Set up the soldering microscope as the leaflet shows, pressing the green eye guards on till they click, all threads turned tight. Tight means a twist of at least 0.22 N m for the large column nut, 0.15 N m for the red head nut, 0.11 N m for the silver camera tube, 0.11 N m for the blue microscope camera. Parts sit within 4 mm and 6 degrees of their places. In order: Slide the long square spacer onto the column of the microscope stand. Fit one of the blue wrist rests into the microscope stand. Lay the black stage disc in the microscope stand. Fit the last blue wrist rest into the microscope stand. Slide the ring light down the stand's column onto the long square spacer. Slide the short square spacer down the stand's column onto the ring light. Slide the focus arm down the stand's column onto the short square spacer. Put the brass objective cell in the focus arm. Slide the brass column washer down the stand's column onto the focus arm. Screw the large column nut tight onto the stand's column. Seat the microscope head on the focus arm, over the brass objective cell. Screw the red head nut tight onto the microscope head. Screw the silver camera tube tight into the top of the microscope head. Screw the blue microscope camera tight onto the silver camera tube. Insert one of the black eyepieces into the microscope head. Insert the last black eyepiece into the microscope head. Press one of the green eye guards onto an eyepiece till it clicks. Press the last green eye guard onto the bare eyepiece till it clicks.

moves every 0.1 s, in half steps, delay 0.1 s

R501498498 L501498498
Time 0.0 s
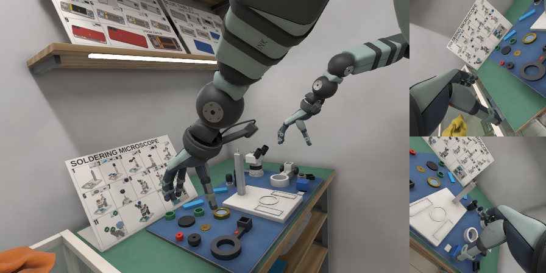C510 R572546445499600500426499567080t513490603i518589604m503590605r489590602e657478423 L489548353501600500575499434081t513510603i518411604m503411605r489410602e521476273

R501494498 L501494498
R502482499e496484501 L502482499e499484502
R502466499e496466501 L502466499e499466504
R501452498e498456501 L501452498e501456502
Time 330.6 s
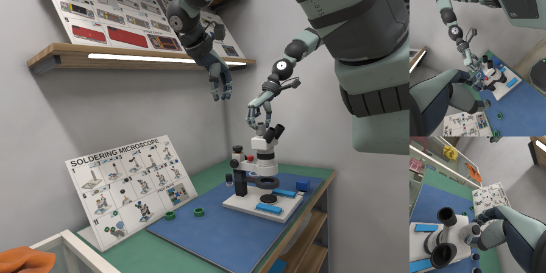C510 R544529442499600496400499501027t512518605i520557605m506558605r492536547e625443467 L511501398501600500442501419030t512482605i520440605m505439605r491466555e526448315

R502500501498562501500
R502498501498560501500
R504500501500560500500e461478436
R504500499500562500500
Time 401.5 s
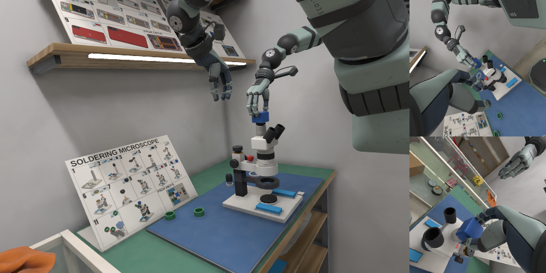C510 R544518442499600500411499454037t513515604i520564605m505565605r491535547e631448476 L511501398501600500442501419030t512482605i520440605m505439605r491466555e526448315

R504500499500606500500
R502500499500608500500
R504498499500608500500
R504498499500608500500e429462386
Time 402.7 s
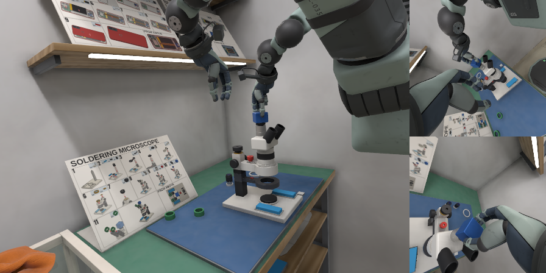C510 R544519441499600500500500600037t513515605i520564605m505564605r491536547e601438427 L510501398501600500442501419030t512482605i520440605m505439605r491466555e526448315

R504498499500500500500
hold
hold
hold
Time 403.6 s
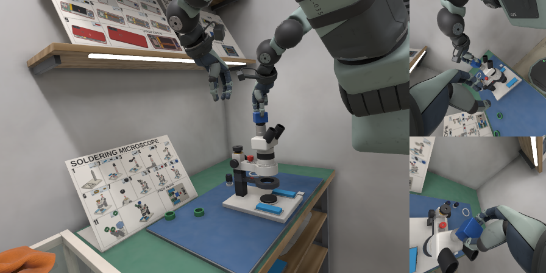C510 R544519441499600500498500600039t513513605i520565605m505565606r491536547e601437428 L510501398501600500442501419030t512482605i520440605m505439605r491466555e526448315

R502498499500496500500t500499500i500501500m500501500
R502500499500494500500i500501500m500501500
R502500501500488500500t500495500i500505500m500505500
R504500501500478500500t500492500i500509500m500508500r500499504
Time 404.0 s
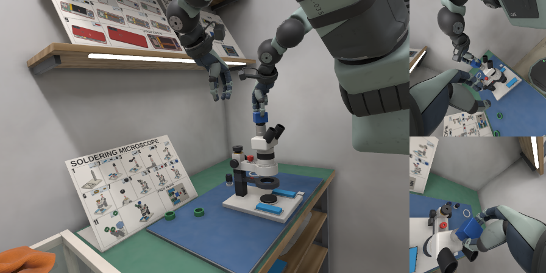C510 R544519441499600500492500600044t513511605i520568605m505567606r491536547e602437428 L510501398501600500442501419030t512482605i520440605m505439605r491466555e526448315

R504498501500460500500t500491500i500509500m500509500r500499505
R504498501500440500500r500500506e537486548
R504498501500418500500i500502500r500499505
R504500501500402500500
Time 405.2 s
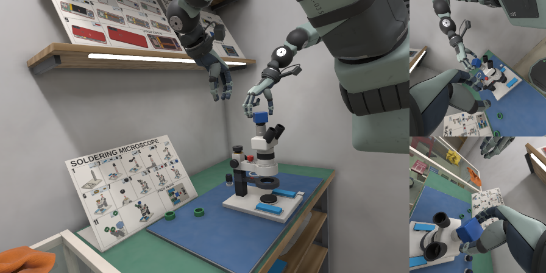C510 R544518442499600500409499459061t513502605i520576606m505576606r491534555e631449477 L511501399501600500442501419030t512482605i520440605m505439605r491466555e526448315

R502500499502392499500
R502500499500392500500
R502500499500396500500
R504498499500408500500
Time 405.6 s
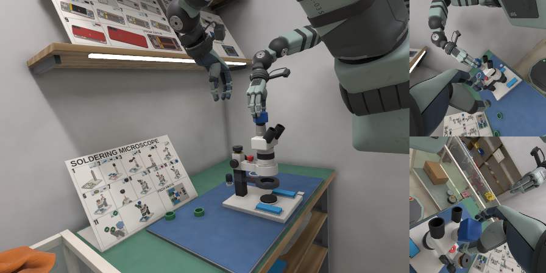C510 R544518443499600500466500406061t513502605i520576606m505576606r491534555e619451475 L511501398501600500442501419030t512482605i520440605m505439605r491466555e526448315

R503498497500444500500
R505498497500480500500
hold
hold
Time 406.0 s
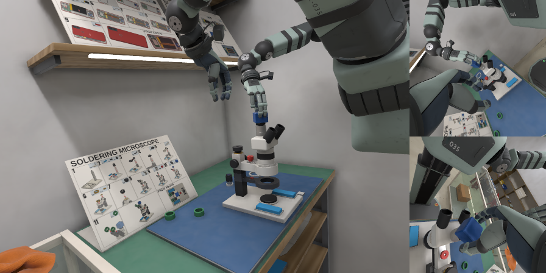C510 R544518442499600500500500400061t513502605i520576606m505576606r491534555e613451472 L510501398501600500442501419030t512482605i520440605m505439605r491466555e526448315

hold
hold
Rt500502500i500497500m500497500
Rt500504500i500496500m500495500
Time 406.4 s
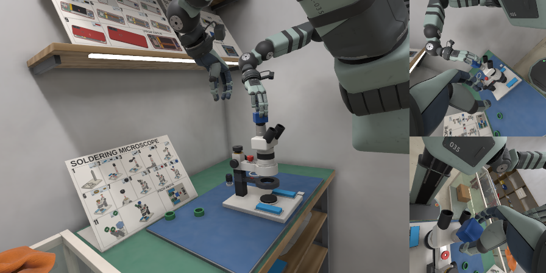C510 R544518442499600500499500400061t513502605i520576606m505576606r491534555e613451472 L511501398501600500442501419030t512482605i520440605m505439605r491466555e526448315

Ri500496500
Rt500504500i500496500m500495500
Rt499504500i500496500m500495500
Ri500496500m500495500
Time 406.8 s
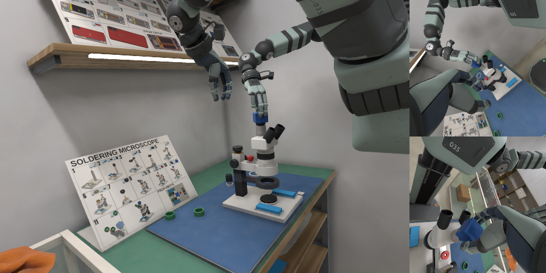C510 R544518442499600500499500400050t513507605i520570606m505569606r491534555e613451472 L511501398501600500442501419030t512482605i520440605m505439605r491466555e526448315

Rt500504500i500495500m500495500
Ri500495500m500495500
Rt500504500i500495500m500495500
Rt500504500i500495500m500500499
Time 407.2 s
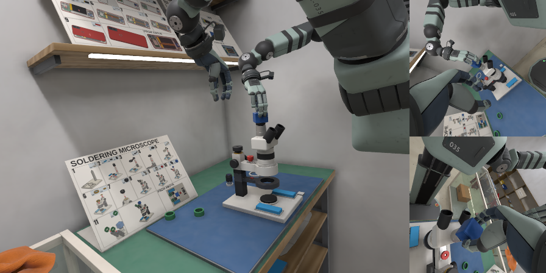C510 R544518442499600500499500400040t513512605i520565606m505565606r491534555e613451472 L511501398501600500442501419030t512482605i520440605m505439605r491466555e526448315

Rt500504500i500499500
Rt500502499i500498499m500497499
Rt500509499i500494499m500493499r500500499
Rt501515497i499490498m500490498r500500497
R502498501500512500500t501516497i499490498m500490498
R502500501500534500500t501517497i499490499m500490498
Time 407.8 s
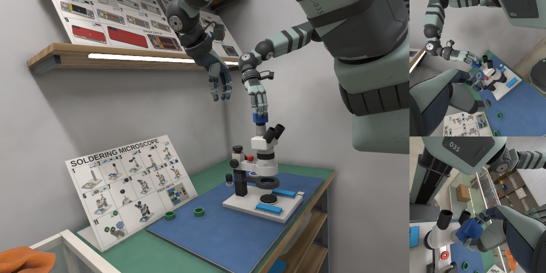C510 R544518442499600500496500400037t513514604i520563605m505564605r491534553e614451472 L510501398501600500442501419030t512482605i520440605m505439605r491466555e526448315

R504500501501562502500r500500498e547510531
R504498501501588502500r500500498
R504500501500602500500i499490498r500500498
R504500501498606501500
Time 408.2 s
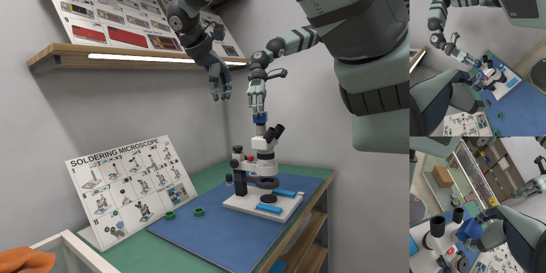C510 R544518442499600500433499426037t512514604i520563606m505564605r491534551e626452478 L511501398501600500442501419030t512482605i520440605m505439605r491466555e526448315

R504500501498608501500r500501498
R504500501500608500500e516470473
R504500499500608500500
R504500499500608500500t502517497r500501498
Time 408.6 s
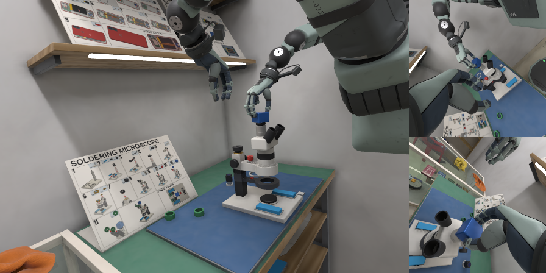C510 R544518442499600499401499486037t512514604i520563606m505564605r491535549e631445472 L510501398501600500442501419030t512482605i520440605m505439605r491466555e526448315

R504500499500608500500
R504500499500608500500
R504500499500608500500e426464383
R504500499500608500500
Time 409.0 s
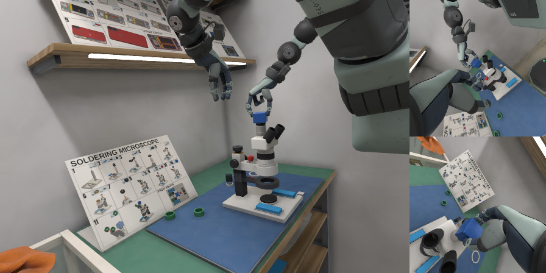C510 R544518442498600499421499561037t512514604i520563605m505563605r491536547e619434450 L510501398501600500442501419030t512482605i520440605m505439605r491466555e526448315

R504500499500610500500
R504498499500610500500
R504498499500592500500
R503500497500562500500
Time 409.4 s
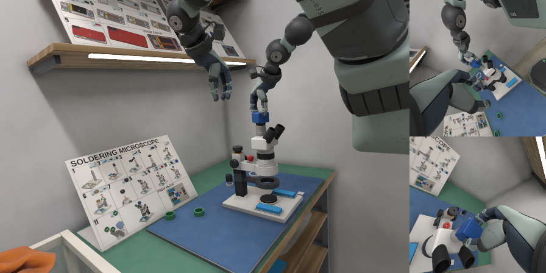C510 R544519442499600500484500599037t512514605i520563605m505563606r491536547e604436431 L510501398501600500442501419030t512482605i520440605m505439605r491466555e526448315

R506500498500534500500
R506498498498514501500t504517497m500490497r500501500
hold
hold
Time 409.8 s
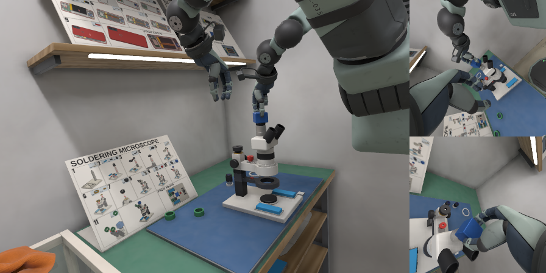C510 R544519442498600500500500600037t514513605i520563605m506563605r491536547e601438428 L511501398501600500442501419030t512482605i520440605m505439605r491466555e526448315

hold
R501498498500498500500t500509499i499495499m500495499
R501498498500496500500t499500500i500499500m500500501
R502498499500494500500t500499500i500501500m500501500
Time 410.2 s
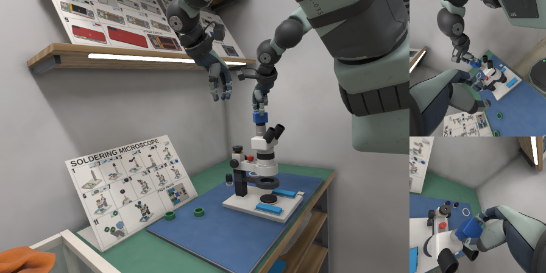C510 R544519442499600500499500600039t514512605i520564606m506564606r491537547e601438428 L511501398501600500442501419030t512482605i520440605m505439605r491466555e526448315

R504500499500494500500
R504500499500496500500t500499500m500501499
R502500499500494500500t500499500i500501500
R502498499500488500500t500495500i500505500m500505500
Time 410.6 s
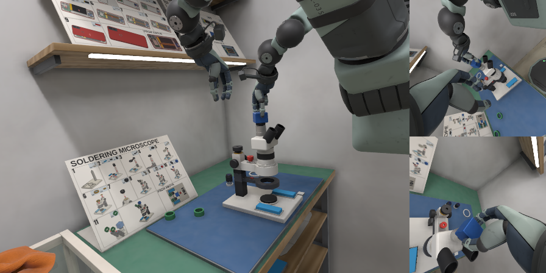C510 R544519441499600500495500600041t514512605i520566606m506566605r491537547e601437428 L510501398501600500442501419030t512482605i520440605m505439605r491466555e526448315

R504498499500478500500t499493500i500509500m500508500r500499504e511496520
R504500501500460500500t499491500i500511500m500510500
R504500501500440500500t499494500i500506500r500499504
R505498503500418500500r500499504
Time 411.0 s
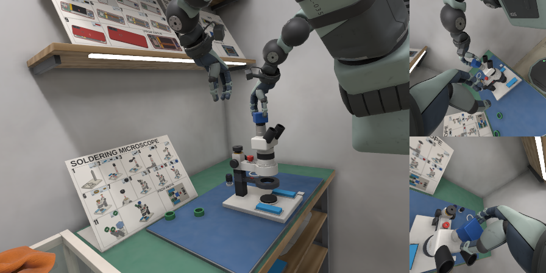C510 R544519441499600500459500591061t513503605i520576606m506576605r491535552e607435435 L510501398501600500442501419030t512482605i520440605m505439605r491466555e526448315

R504498501500402500500r500499504
R504500501500396500500r500499503
R504500501502394499500
R504500499502392499500e564544620
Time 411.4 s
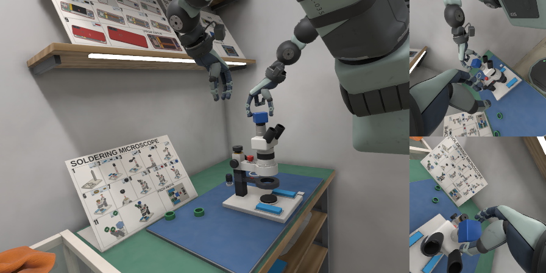C510 R544518442499600500407499537062t513502605i520576606m506576605r492534555e622436455 L511501398501600500442501419030t512482605i520440605m505439605r491466555e526448315

R504500499500392500500t500501500
R502500501500392500500
R502498501502392499500
R502498499502392499500
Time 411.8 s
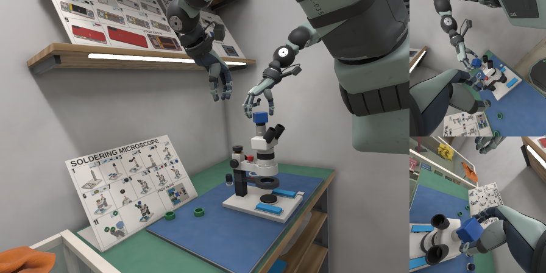C510 R544518442499600500405499469061t513502605i520576606m506576605r492534555e631448475 L511501399501600500442501419030t512482605i520440605m505439605r491466555e526448315

R502498499502392501500
R502498499502392501500
R501500498502392499500
R501500498499396498500
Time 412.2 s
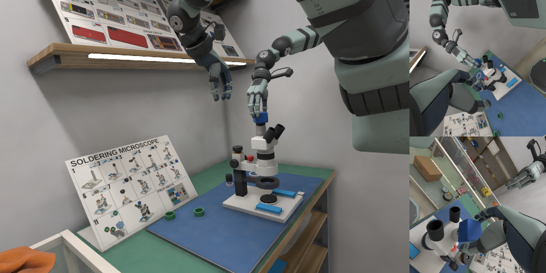C510 R544518442498600501456500410061t513503605i520576606m506576605r492534555e623452477 L511501398501600500442501419030t512482605i520440605m505439605r491466555e526448315

R502498499500408500500
R504498499500444500500
hold
hold
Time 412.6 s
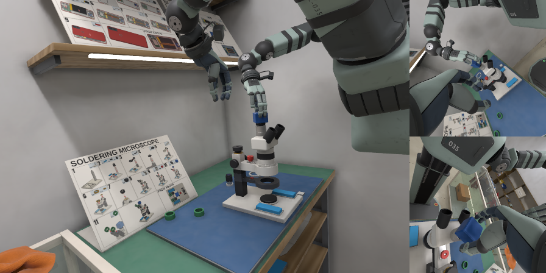C510 R544518442498600500499500400061t513503605i520576606m506576605r492534555e613451472 L510501398501600500442501419030t512482605i520440605m505439605r491466555e526448315

hold
hold
hold
Rt500502500i500498500m500496500
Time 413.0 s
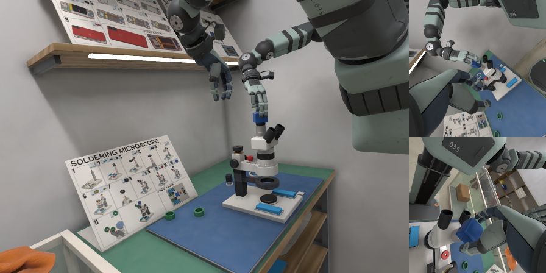C510 R544518442498600500499500400061t513503605i520576606m506576605r492534555e613451472 L511501398501600500442501419030t512482605i520440605m505439605r491466555e526448315

Rt500504500i500497500m500495500
Ri500497500m500495500
Rt500504500i500497500m500495500
Rt500504500i500497500m500495500
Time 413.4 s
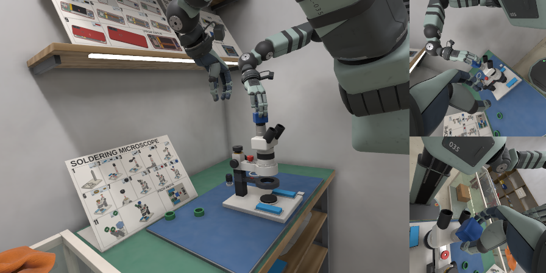C510 R544518442499600500499500400053t513506605i520573606m506571605r492534555e613451472 L511501398501600500442501419030t512482605i520440605m505439605r491466555e526448315

Ri500497500m500495500
Rt500504500i500496500m500495500
Rt500504500i500496500m500495500
Rt500504500i500496500m499500500
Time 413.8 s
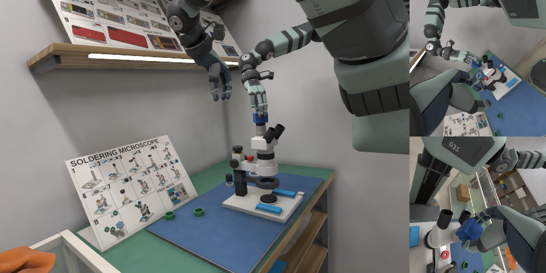C510 R544518442499600500499500400042t513511605i520568606m506565606r492534555e613451472 L511501398501600500442501419030t512482605i520440605m505439605r491466555e526448315

Rt500504500i500495500
Rt500504500i500494500m500501500
Rt500499500i500494500
Rt500505499i499496499m500496499
Rt501512498i499494499m500493499r500500498
